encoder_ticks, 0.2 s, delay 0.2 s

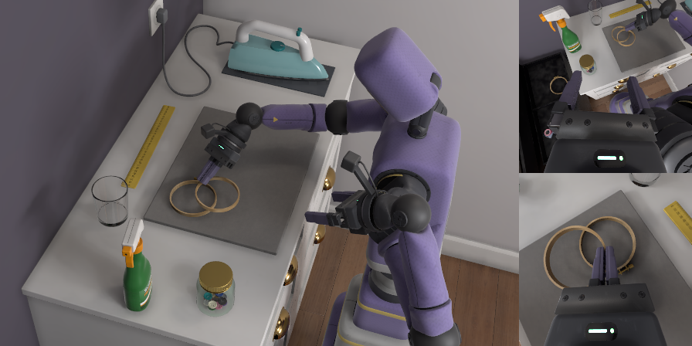R joints 50 25 -42 79 -107 57 -39, 483 -26 905, 38 68 -62, 89 -45 5, 2. L joints 123 121 -38 144 -44 84 11, 168 230 1190, 79 -31 -53, -42 -90 -11, 68. Torso joints 354. Camera 78 1149 2181, 16 -69 -71, -96 -28 6
2621,2333,1570,2943,827,2695,1603,2,3442,3428,1620,3683,1547,3006,2172,68,354

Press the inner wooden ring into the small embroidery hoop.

2752,2201,1581,2585,898,2671,1367,0,3443,3428,1622,3683,1549,3008,2172,68,354
